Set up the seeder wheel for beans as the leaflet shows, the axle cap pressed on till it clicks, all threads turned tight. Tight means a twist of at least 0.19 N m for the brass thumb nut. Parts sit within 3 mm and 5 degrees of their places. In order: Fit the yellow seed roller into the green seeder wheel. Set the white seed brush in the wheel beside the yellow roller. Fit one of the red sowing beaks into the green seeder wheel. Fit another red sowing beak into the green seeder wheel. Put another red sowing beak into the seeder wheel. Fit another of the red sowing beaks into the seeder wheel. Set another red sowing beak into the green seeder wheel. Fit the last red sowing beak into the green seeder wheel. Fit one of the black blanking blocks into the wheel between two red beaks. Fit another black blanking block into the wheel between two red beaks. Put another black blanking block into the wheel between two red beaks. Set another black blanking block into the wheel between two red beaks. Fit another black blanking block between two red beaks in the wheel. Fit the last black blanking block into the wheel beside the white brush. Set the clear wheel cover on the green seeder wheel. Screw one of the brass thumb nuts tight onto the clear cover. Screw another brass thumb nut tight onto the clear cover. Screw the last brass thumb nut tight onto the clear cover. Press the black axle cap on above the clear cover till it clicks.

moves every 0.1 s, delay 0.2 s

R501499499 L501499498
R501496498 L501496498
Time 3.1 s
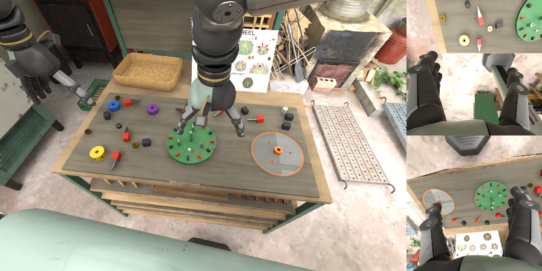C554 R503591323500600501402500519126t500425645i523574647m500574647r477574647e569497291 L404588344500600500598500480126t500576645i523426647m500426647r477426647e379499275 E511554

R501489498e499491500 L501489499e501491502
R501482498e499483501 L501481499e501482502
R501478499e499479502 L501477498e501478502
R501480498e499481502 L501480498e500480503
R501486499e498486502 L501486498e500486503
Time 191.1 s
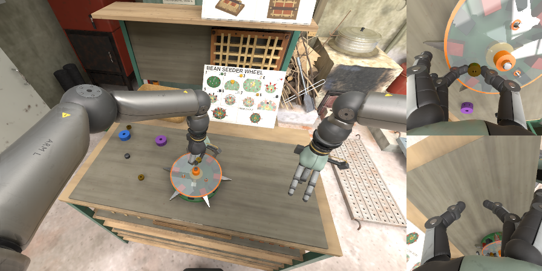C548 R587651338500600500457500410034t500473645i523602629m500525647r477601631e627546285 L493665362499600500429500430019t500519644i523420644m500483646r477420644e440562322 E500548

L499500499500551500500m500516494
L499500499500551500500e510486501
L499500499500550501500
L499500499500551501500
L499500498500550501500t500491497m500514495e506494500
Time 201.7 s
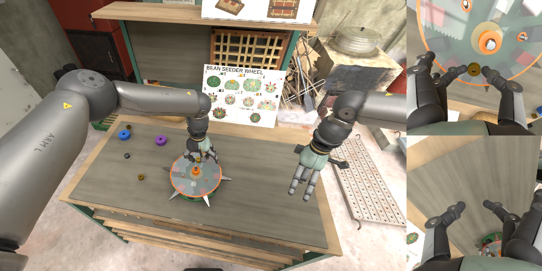C548 R587650338500600500457500410034t500473645i523602629m500525647r477601631e627545285 L493664362500600500401500483028t500524644i523422645m500478646r477422645e441554322 E500548

L464482490500475500500t500502500i500483490r500486492
L448493487501471499500i500484490r500487491e450497494
Re498498503 L438501486501469499500t500502500i500488492r500488491
L436507485500470500500i500493494r500490492
L439510485499472500500
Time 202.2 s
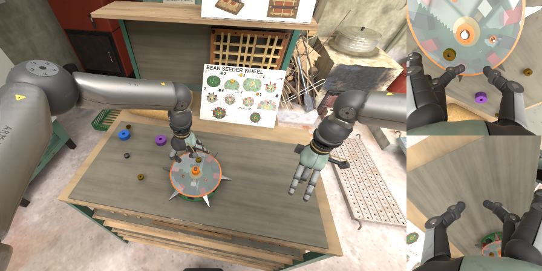C548 R587650338500600500457500410034t500473645i523602629m500525647r477601631e627545285 L472658357500600501418500443034t500526644i523401632m500475646r477405635e418550320 E500548

L438513484499472500500i500497497r500496497
L441512485500472500500i500498498
L446512486500474500500
L456510488500476500500
L466508491500478500500e480505487
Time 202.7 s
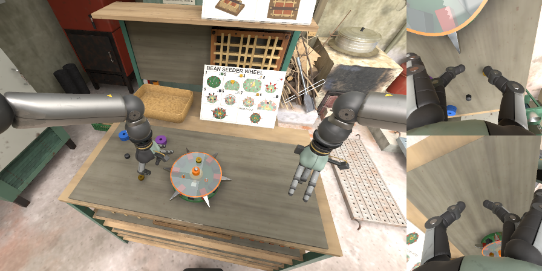C548 R588650338500600500457500410034t500473645i523602629m500525647r477601631e628545285 L441664350500600500457500410035t500527644i523402633m500475646r477397629e392556308 E500548

L478505494500483500500i500498498
L490502497500491500500
hold
hold
hold
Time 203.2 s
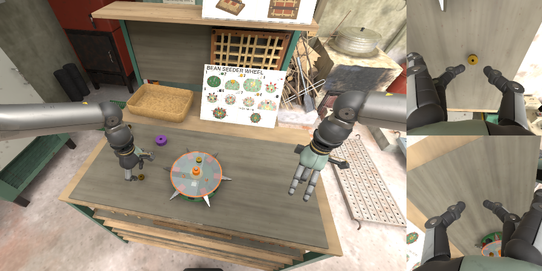C548 R588650338500600500457500410034t500473645i523602629m500525647r477601631e628545285 L431667347500600500481500402035t500527644i523404635m500475646r477397629e385557303 E500548

hold
hold
L500500500
hold
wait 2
L499511500501502500500
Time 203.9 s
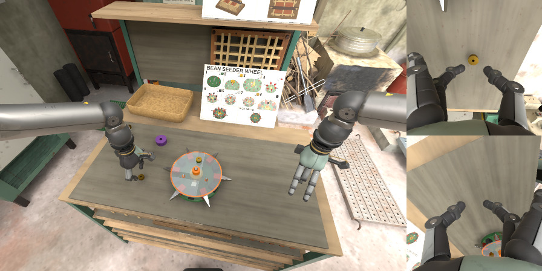C548 R588650338500600500457500410034t500473645i523602629m500525647r477601631e628545285 L431667348500600500481500402035t500527644i523404635m500475646r477397629e385558304 E500548

L499522501501504500500
L499523501
L499516501t500499500i500493494m500501500
L500511499m500501500
L500507498t500497500i500495495m500505499r500501501
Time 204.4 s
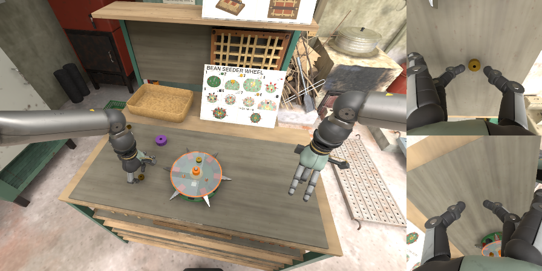C548 R588650338500600500457500410034t500473645i523602629m500525647r477601631e628545285 L431675348500600500477500403035t500527644i523404635m500475646r477397629e387562304 E500548

L500504498t500500501i500496496m500501500r500501500
Li500497497r500501500
Lt500497500i500497497m500505499r500501501
Lt500494498i500500499m500510497r500503503
Lt500491498i500503503m500514496r500506505
